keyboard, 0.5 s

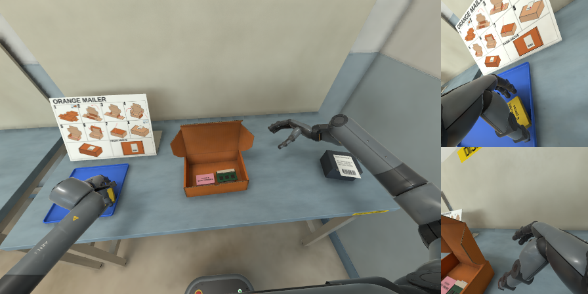R 240 477 502, -79 61 -8, -19 -12 97, 83, tips 17 -3 124, 28 96 125, 6 97 125, -17 96 121. L -458 612 309, 0 100 0, 55 0 -84, 81, tips 16 2 124, 28 -95 125, 6 -96 125, -17 -96 121. Base. Camera 1495, 0 73 68, 100 0 0

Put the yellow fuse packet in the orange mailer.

R> x1 L> f11 x1 index 0 1 0 middle 0 1 0 ring 0 2 0
